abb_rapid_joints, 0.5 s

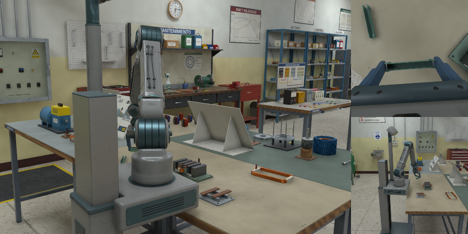R joints -58 26 11 127 -64 13 80, 266 423 970, 25 28 -93, 75 -66 0, 100. Torso joints 597. Base. Camera -566 -989 1412, 58 79 -17, 81 -59 1
MoveAbsJ [-58.0,26.2,10.7,127.4,-64.0,12.9,79.5], vmax, fine, tool0;
g_MoveTo 99.7;
Set_torso [596.9];
Set_base [0.0,0.0,0.0];

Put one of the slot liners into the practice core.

MoveAbsJ [-19.0,28.7,34.2,130.4,-56.4,8.2,31.8], vmax, fine, tool0;
g_MoveTo 94.0;
